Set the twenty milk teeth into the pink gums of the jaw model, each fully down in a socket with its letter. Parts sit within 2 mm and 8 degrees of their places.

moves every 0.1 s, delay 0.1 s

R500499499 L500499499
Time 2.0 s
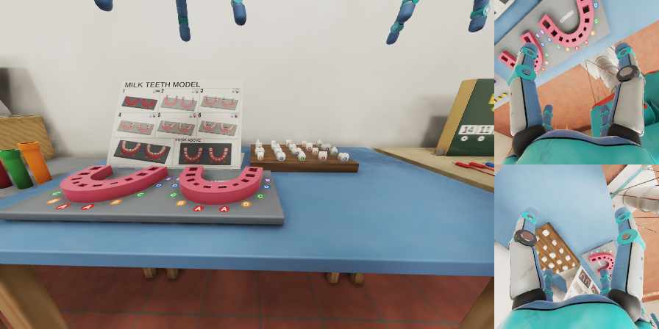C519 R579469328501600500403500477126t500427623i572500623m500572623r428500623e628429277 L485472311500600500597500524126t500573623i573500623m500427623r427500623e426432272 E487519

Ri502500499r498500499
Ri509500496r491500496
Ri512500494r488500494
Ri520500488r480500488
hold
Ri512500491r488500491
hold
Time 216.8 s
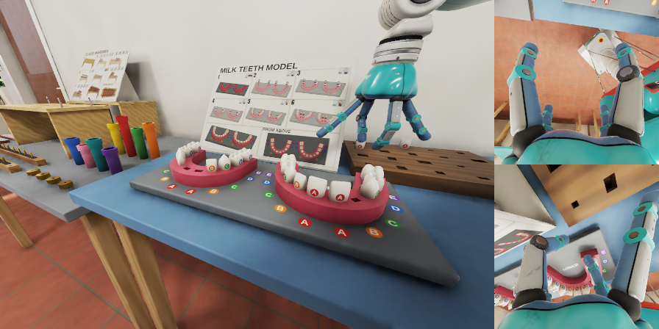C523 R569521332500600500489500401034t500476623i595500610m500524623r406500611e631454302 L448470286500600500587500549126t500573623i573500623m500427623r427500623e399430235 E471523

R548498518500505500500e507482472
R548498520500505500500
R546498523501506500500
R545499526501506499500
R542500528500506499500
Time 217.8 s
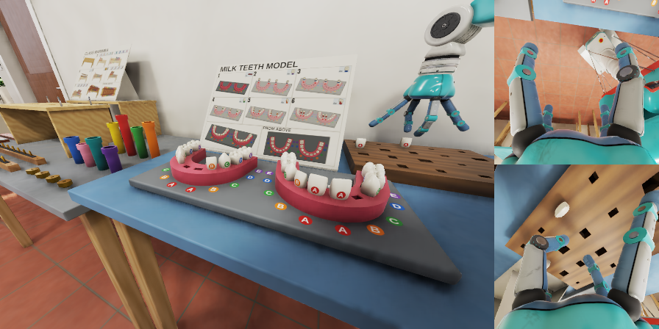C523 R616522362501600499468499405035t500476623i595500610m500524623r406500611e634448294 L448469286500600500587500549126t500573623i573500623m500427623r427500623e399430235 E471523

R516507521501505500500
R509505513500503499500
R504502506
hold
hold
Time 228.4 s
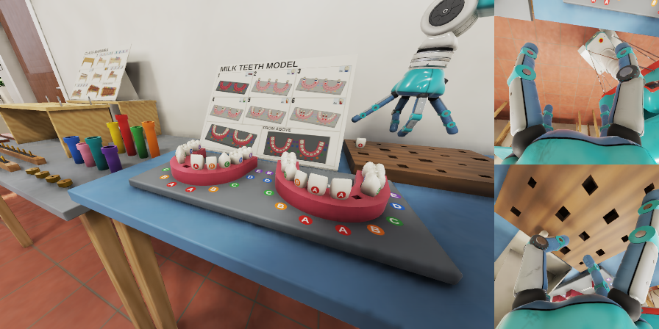C523 R597520354494600502465499406034t500476623i596500609m500524623r404500608e634446293 L448469286500600500587500549126t500573623i573500623m500427623r427500623e399430235 E471523

R483508525
R487507518
R492505511501501500500
R496501505
hold
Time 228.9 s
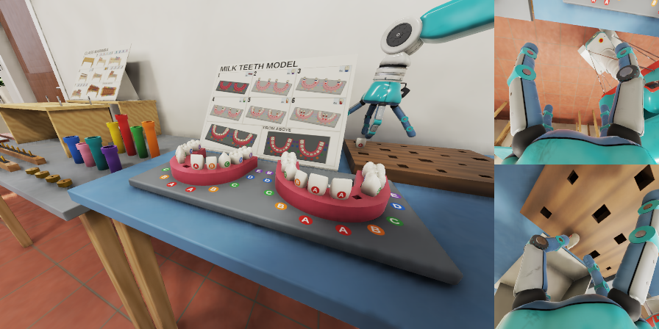C523 R590525367494600503462500407034t500476623i596500609m500524623r404500608e630458305 L448469286500600500587500549126t500573623i573500623m500427623r427500623e399430235 E471523

R500499499
hold
hold
hold
R499506500t500504500m500496500
R498513501499501500500
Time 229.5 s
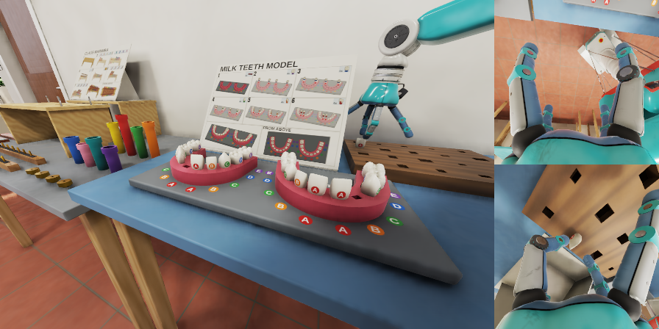C523 R589526368494600503462501407033t500477623i596500609m500524623r404500608e630459306 L448469286500600500587500549126t500573623i573500623m500427623r427500623e399430235 E471523

R498514501m500496500
R499511501t500504500m500495500
R501507500t500504500m500495500
R501504499m500495500
Rt500504500m500495500
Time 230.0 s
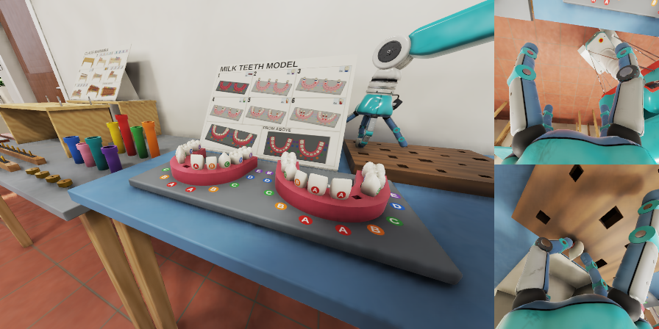C523 R589532368494600502461500408021t500483623i596500609m500517623r404500608e629462307 L448469286500600500587500549126t500573623i573500623m500427623r427500623e399430235 E471523

Rt500504500m500495500
Rt500504500m500495500
Rt500504500m500495500
Rt500501501m500495500
R500498499t500503498m500495497r501500500
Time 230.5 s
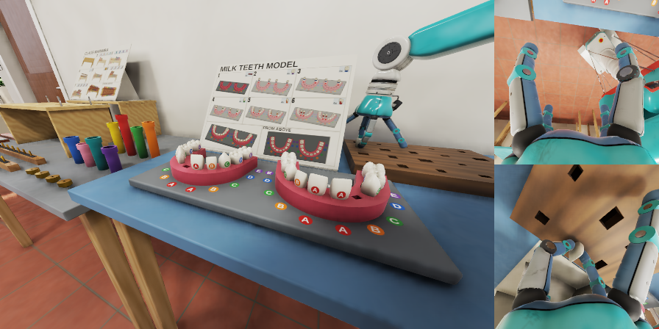C523 R588532368494600502461500408011t500487623i596500609m500512624r404500608e629462307 L448469286500600500587500549126t500573623i573500623m500427623r427500623e399430235 E471523

R500495499t500507496i496500503m500489493r503500502
R500491500t500510493i495500504m500485490r505500504
R500485500i495500504m500486492r505500504
R501481499t500510495i495500504r505500504
R505479495i495500504r505500504
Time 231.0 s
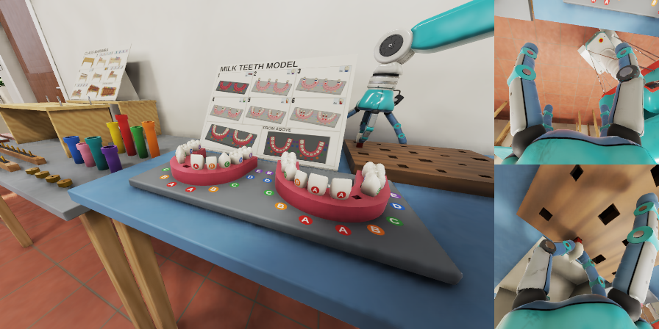C523 R588527368494600502461500408009t500488622i591500613m500510622r409500613e629460306 L448469286500600500587500549126t500573623i573500623m500427623r427500623e399430235 E471523

R509478491i494500504r506500504
R514479485i494500504r506500504
R519482480i494500504r506500504
R520485473i494500503r506500503
R517488466i494500503r506500503
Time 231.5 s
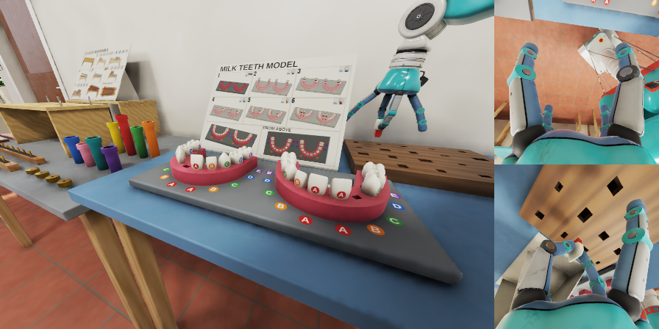C523 R595518361494600502461500408009t500488623i583500618m500511623r416500618e633452299 L448469286500600500587500549126t500573623i573500623m500427623r427500623e399430235 E471523

R504490458i495500503r506500503
R489492453500501500500i495500502r505500503e502475468
R472495459500502500500
R459497468500502500500
R451499476499503500500
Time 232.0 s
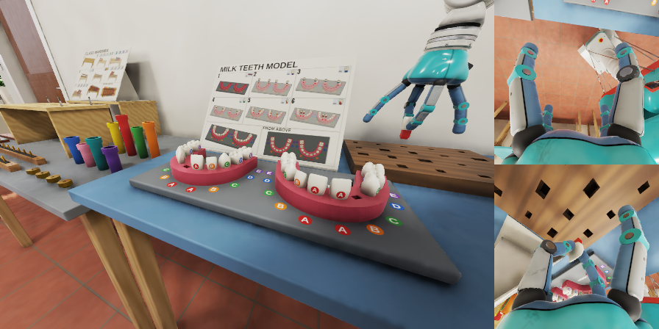C523 R590514339494600503459500409009t500488623i575500622m500511623r424500622e635438283 L448469286500600500587500549126t500573623i573500623m500427623r427500623e399430235 E471523

R448499481
R448499485500502500500
R447498488500503501500
R446498490500503501500
R446499491500503500500
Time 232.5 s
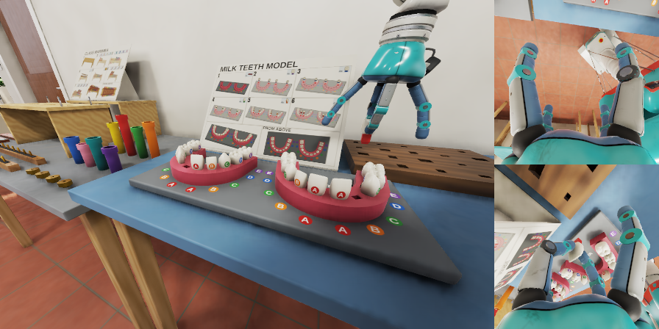C523 R561514330494600503455500411009t500488623i575500622m500511623r424500622e632450299 L448469286500600500587500549126t500573623i573500623m500427623r427500623e399430235 E471523

R446499492500503500500
R445499493500503501500e451532546
R445499494499503501500e446522539
R446499495
R446498496500502500500
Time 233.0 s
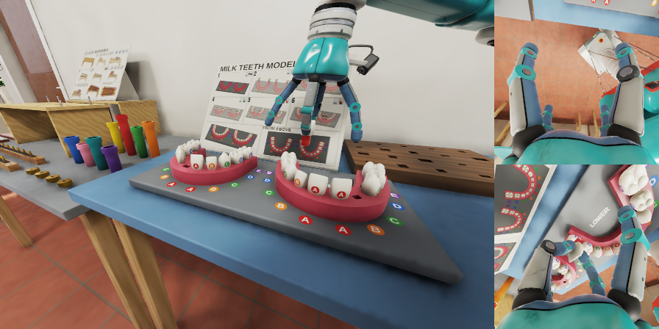C523 R530514326494600503450500413009t500488623i575500622m500511623r424500622e608470325 L448469286500600500587500549126t500573623i573500623m500427623r427500623e399430235 E471523

R445498496500503500500
R445499497500503501500
R446499497501502501500
R446498497501502500500
R447498498500503500500
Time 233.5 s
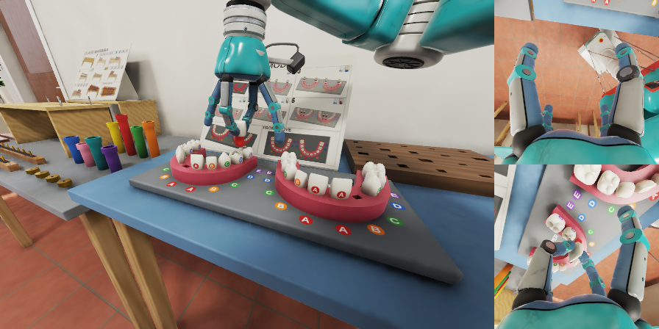C523 R500514325494600504447501415009t500488623i575500622m500511623r424500622e575476335 L448469286500600500587500549126t500573623i573500623m500427623r427500623e399430235 E471523

R453499498500503501500
R461500498501502501500
R472500499501502501500
R483500499
R492500499t500510494m500487493
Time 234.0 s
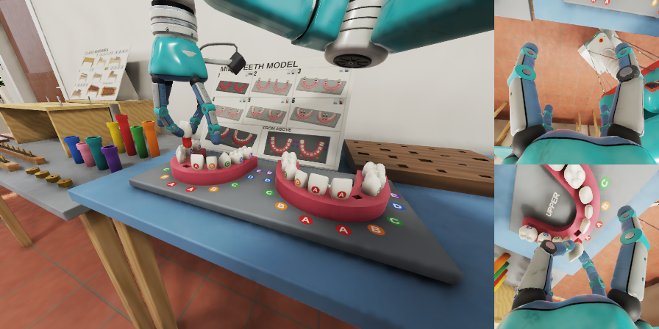C523 R478514324494600505443501418009t500488623i575500622m500511623r424500622e552475333 L448469286500600500587500549126t500573623i573500623m500427623r427500623e399430235 E471523

hold
hold
hold
hold
R502507499501500500500
R502515499
